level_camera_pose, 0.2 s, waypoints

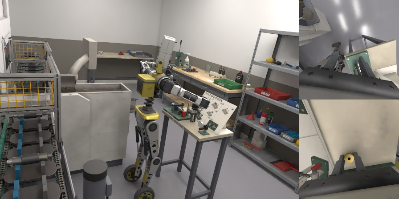R 516 846 1957, 0 100 0, -89 0 -46, 29. L 257 631 2326, 0 100 1, 100 0 -10, 60. Base. Camera 862, 4 33 94, 99 -12 0
R629711739500600500411500454029 L564658831500600501600500490060 B500500500

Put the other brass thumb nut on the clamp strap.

R627696740500600500416500446019 L565658831500600501599500489060
